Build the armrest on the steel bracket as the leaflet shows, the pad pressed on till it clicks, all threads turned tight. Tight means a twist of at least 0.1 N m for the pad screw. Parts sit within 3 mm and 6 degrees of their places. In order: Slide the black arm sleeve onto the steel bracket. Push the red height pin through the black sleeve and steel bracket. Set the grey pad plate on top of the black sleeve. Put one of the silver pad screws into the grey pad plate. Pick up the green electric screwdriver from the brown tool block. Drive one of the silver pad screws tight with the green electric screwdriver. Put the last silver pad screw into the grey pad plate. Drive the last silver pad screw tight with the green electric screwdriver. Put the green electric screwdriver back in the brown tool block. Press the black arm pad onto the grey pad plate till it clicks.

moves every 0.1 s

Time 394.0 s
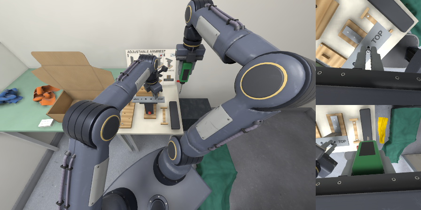C553 R532586361500600499600500500042e551534286 L495624357511599508555500417010e462558279

hold
L500500499
L500502499
L500504498
L500504498
L500504499
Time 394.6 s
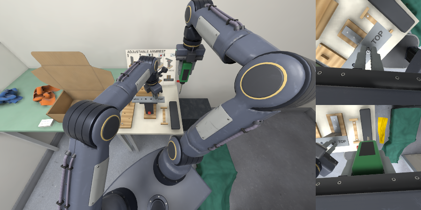C553 R532586361500600499600500500042e551534286 L495626357511599508555500417010e462558279

L500505499
L500505498
L500504498
L500502499
hold
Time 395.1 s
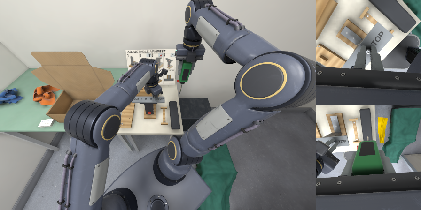C553 R532586361500600499600500500042e551534286 L496629357511599508555500417010e462558279

hold
hold
L499498498501499500519
hold
L500499499500500500500
